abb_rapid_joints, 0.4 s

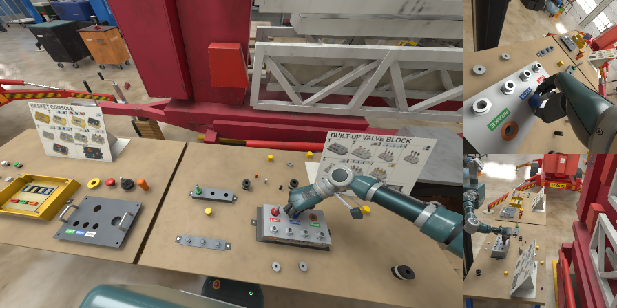R joints 63 63 -90 100 115 -63 -90, 397 -189 90, -2 3 -100, -39 92 3, 20, tips 13 28 124, 24 65 125, 6 62 124, -10 41 57, -21 41 52. Torso joints 830. Base. Camera 131 10 699, 64 13 -76, 19 -98 0
MoveAbsJ [63.1,63.1,-89.8,100.4,114.7,-63.3,-90.2], vmax, fine, tool0;
g_MoveTo 20.0;
Set_thumb [13.5,28.4,123.7];
Set_index [24.0,65.1,125.0];
Set_middle [5.8,61.8,124.4];
Set_ring [-9.6,41.0,57.0];
Set_little [-21.4,40.8,51.7];
Set_torso [830.4];
Set_base [0.0,0.0,0.0];

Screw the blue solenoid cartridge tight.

MoveAbsJ [61.1,74.5,-94.2,114.4,99.0,-32.6,-47.0], vmax, fine, tool0;
g_MoveTo 5.2;
Set_thumb [19.1,40.5,120.8];
Set_index [22.1,56.9,122.9];
Set_middle [5.8,57.8,122.4];
Set_ring [-10.1,43.4,55.7];
Set_little [-21.4,41.8,50.7];
Set_torso [829.5];
Set_base [-0.1,-0.1,0.0];
